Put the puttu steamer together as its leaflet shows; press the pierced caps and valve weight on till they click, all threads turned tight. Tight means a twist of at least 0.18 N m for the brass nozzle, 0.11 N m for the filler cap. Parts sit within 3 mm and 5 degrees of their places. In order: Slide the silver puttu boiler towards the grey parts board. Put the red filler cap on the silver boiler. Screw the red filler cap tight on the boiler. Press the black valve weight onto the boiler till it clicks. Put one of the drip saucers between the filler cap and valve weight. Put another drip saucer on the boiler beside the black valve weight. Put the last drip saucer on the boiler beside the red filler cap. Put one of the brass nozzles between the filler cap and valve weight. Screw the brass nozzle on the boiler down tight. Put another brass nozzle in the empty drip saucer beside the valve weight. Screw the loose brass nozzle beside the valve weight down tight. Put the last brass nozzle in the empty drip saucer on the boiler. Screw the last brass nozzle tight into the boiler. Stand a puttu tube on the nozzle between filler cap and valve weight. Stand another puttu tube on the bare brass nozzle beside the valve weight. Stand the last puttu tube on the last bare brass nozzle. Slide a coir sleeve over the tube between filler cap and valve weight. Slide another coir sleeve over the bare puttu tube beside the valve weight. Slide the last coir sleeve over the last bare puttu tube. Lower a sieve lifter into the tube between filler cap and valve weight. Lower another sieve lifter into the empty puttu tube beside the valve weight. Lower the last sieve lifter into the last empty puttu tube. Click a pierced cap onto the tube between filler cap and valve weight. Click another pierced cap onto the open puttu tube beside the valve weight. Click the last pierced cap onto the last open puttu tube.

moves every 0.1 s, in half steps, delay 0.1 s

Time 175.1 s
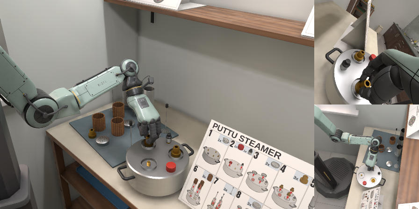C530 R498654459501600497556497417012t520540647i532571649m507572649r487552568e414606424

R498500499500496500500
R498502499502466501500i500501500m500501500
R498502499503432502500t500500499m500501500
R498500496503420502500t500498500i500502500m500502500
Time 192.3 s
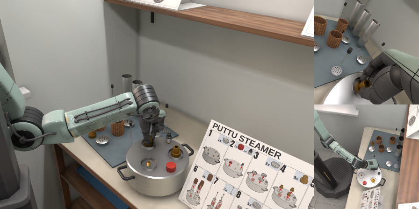C530 R498654457499600500531501595014t518540648i531573650m508573650r486548574e412611403

R497500501499564497500r500501497
R499500502498560499500
R499500502500560500500r500501497
R499500502500560500500
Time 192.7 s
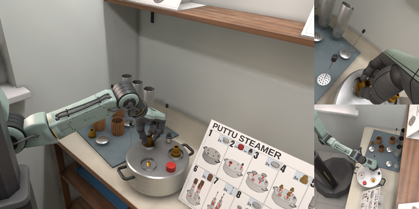C530 R497654458499600500573501568014t518540648i531573650m508573650r486549571e401614401

R499498502498558499500
R499498502498558499500r500502498
R499500502498558499500
R499498502498560499500
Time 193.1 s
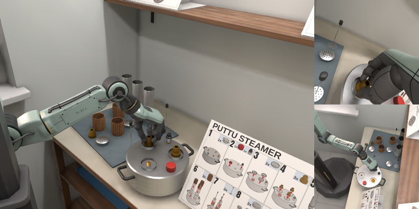C530 R497655458499600500596501529013t519540648i531573650m507573650r486550568e397614402

R499498502498562499500
R501498503500562500500
R501498503500566500500
R501498503497572501500
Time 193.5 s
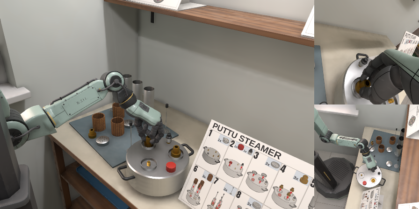C530 R497655458500600500598500482013t518540648i531573650m507573650r486552567e400613407

R501498503497574501500
R502498501499580502500
R502498501499578502500
R502498501499548502500
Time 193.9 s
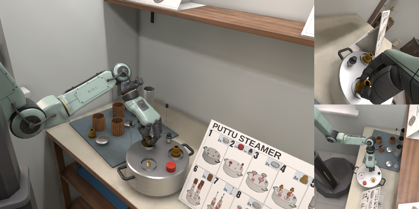C530 R497655458500600500572500431013t518540648i531573650m507573650r486552567e409609418

R500498500499516502500
hold
Rt505524491m500488494
hold
